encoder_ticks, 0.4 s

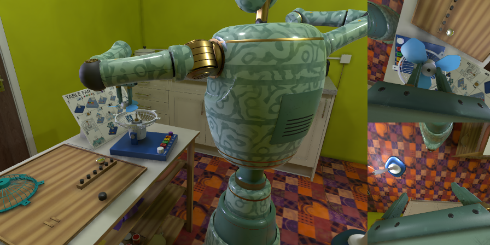R joints 50 117 -25 137 -96 111 -151, 235 -399 402, 0 0 -100, 57 82 0, 110. L joints 65 74 -57 110 126 -121 37, 406 396 266, 0 -1 -100, 63 78 -1, 35. Torso joints 398. Base. Camera -585 618 573, 82 -42 -38, -46 -89 0
2611,3384,1759,3601,952,3306,333,110,2793,2884,1404,3303,3484,673,2466,35,398,0,0,2048

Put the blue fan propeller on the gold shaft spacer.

2613,3385,1759,3602,953,3307,332,110,2902,2720,1341,3206,3512,584,2653,0,397,0,0,2048
